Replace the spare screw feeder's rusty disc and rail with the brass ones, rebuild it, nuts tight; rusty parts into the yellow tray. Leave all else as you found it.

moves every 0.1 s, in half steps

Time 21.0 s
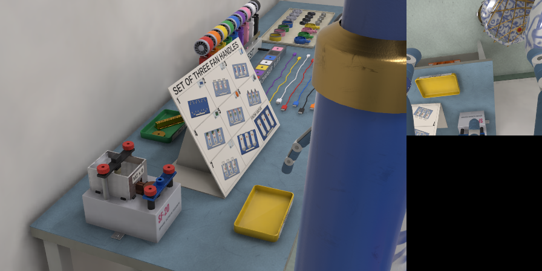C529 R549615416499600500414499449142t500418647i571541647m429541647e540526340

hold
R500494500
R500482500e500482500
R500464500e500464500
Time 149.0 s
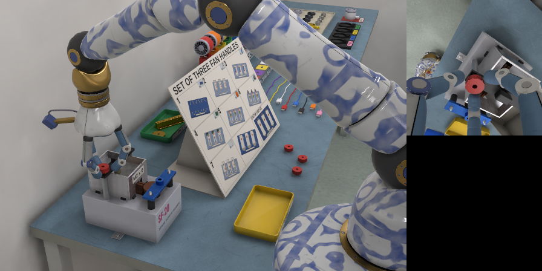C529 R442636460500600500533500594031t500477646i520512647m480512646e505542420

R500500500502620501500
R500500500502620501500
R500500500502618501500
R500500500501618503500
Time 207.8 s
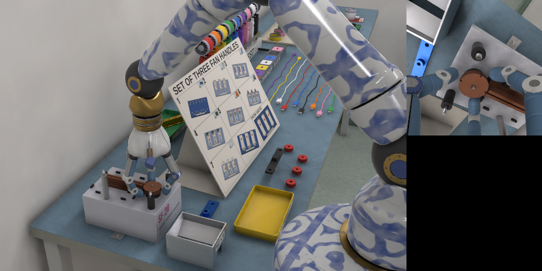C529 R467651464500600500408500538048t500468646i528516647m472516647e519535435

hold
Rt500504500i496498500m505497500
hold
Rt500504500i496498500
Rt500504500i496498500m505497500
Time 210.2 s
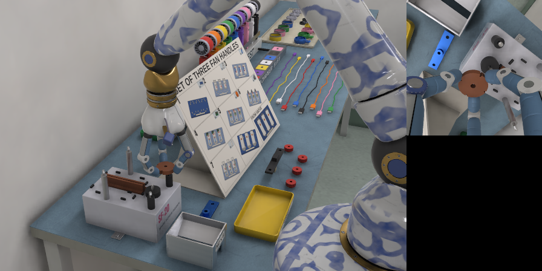C529 R476639467499600500405499532036t500473646i522512646m478513647e530525433

R599488524498484499500t500508497m510493496
R607494526498484499500
R611498526501482498500
R611498526501482498500
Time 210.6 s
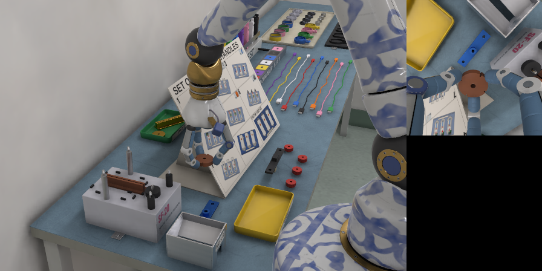C529 R498638472499600500402499520035t500473646i521512646m478513647e542519434

R605500525501484498500
R599502524498486499500
R584510520498486499500
R570516517501488498500
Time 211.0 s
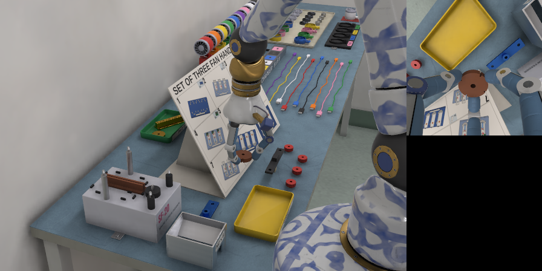C529 R518639477499600500400499509035t500473646i521512646m478513647e552516434

R559526513501490498500
R551534511500490500500
R542542511498490499500
R535550507499490497500
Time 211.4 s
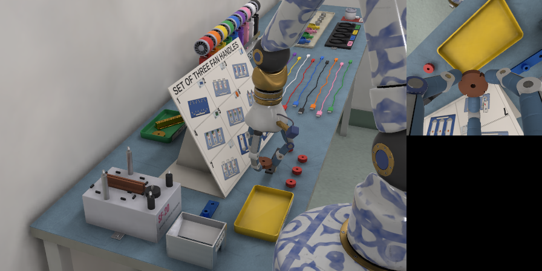C529 R529646480499600500400499501035t500473646i521512646m478513647e555518439

R525562504501490498500
R517568502502490501500
R510570503500490500500
R504564500500490500500
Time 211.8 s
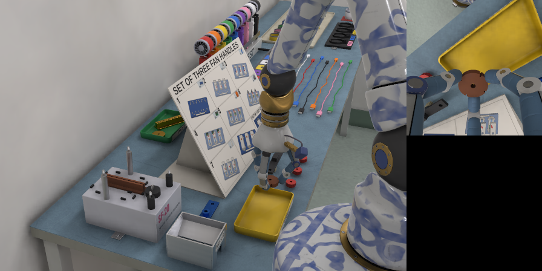C529 R533660481500600500400500494035t500473646i521512646m478513647e553525449

R500540500
hold
hold
hold
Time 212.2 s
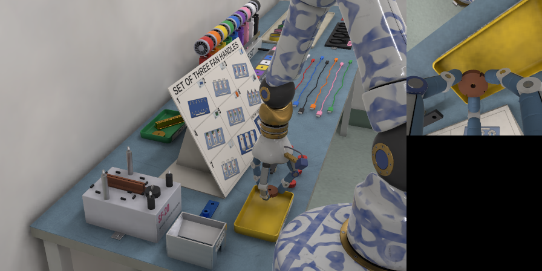C529 R533665481500600500400500491035t500473646i521512646m478513647e552529452

R504510502500498500500
R507520504
R506526506
R504524502
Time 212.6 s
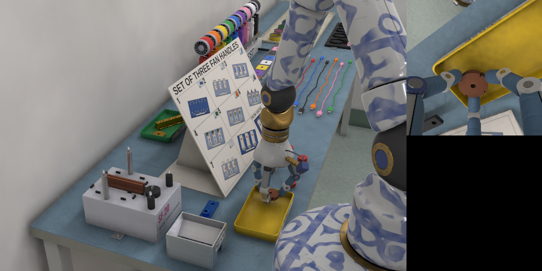C529 R534668482500600500400500490035t500473646i521512646m478513647e551531455

R500522500
R498520499
R500512500m509492496
R500504500
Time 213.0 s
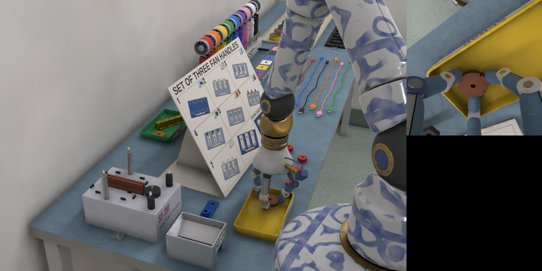C529 R534672482500600500400500490035t500473646i521512646m478513647e550534457

hold
hold
Rt500504499i496498499m505496499
Rt500501500i499500500m501500500
Rt500499500i501500500m499501500
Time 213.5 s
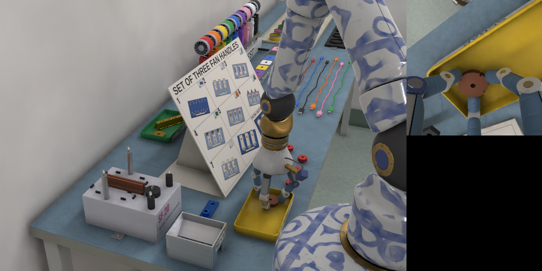C529 R534672481500600500400500490036t500473646i522512646m478513647e550534457

R500498500t500499500i501501500m498501500
R500486500t500498500i502501500
R500470500500498500500t500498500i503501500m497501500
R500450500500492500500i503502500m497502500
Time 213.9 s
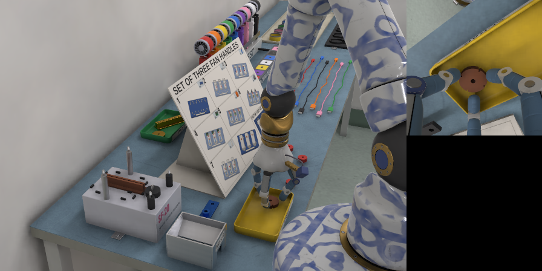C529 R534669482500600500400500490041t500470647i524513647m476514647e551532455

R498436499500484500500i503502500
R496428500500478500500
R491426500500478500500
R482432499498478499500
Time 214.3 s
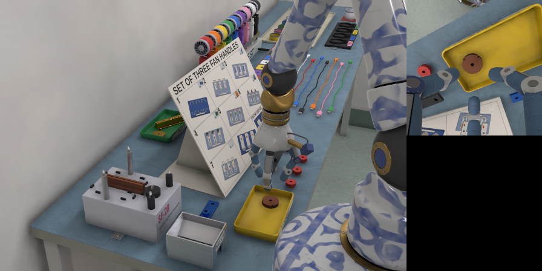C529 R533655481500600501403500477046t500469647i527515647m473515647e557523447

R471440498498480499500
R463448496500482500500
R458458493500482500500
R447468492500480500500
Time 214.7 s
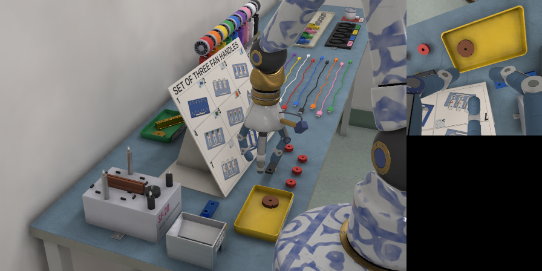C529 R527645481500600501406500465046t500469647i527515647m473515647e558518440

R438476494500480500500
R428484491499478502500
R420490489499476502500
R409496487500472500500
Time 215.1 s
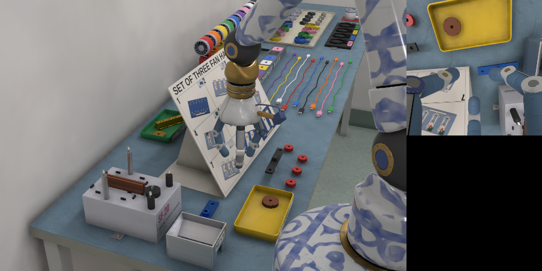C529 R512640478500600500414500449046t500469647i527515647m473515647e553519440

R398500486500470500500
R392502485500468500500
R391500487500468500500
R392500485499468502500
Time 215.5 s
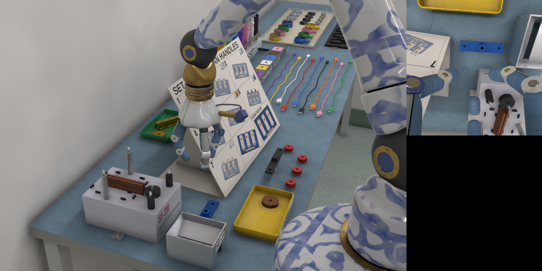C529 R490640475501600500428501431046t500469647i527515647m473515647e542525443

R392500485501468503500
R394502486501468503500
R394504486502468501500
R398510486500470500500
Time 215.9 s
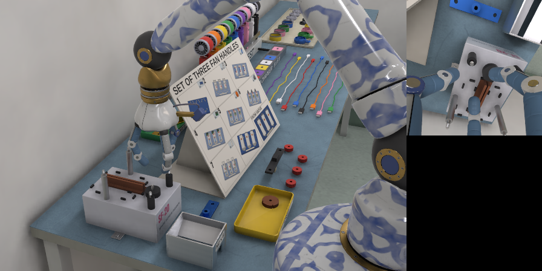C529 R468640472501600500446500416046t500469647i527515647m473515647e530534446

R409514487500472500500
R432522491501478503500
R458526493501484503500
R480518496501490503500
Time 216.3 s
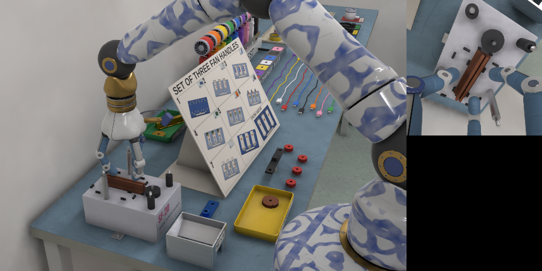C529 R453644470501600500460500408046t500469647i527515647m473515647e520544447

hold
hold
hold
hold
hold
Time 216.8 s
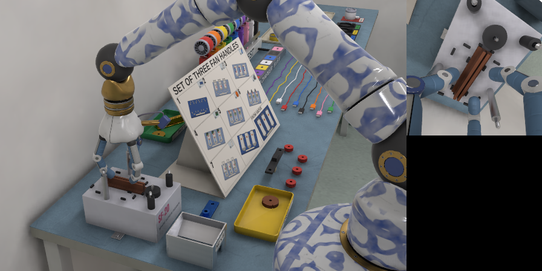C529 R452645470500600500462500407046t500469647i527515647m473515647e520545447

R501514498t500506500i495498500m505497500
R500526496
R500532496t500506500i495497500
R499526497t500505500i495497500m505497500
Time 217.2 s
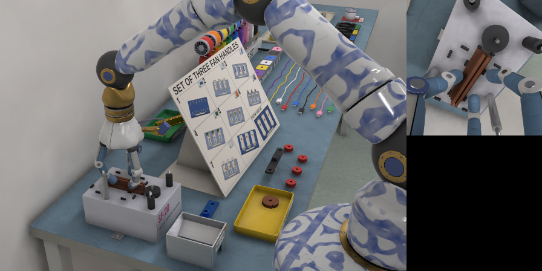C529 R452649469500600500462500408036t500475647i522513647m477513647e519546448

R500516500t500503499i496498499m504498499
Rt500507498i492495497m508495497
Rt500501500i499499500m501499500
hold
